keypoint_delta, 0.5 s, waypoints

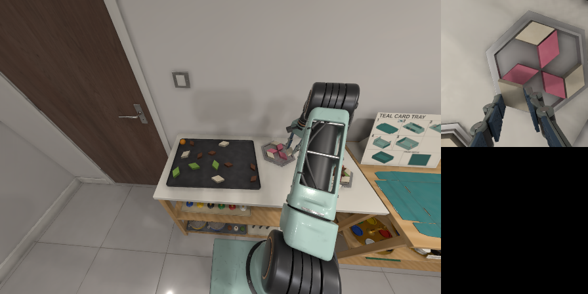R 415 635 580, 0 100 -1, -54 1 84, 34. Base. Camera 714, 0 73 68, 100 0 0

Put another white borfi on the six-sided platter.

R508511501497499505507499500 B500500500
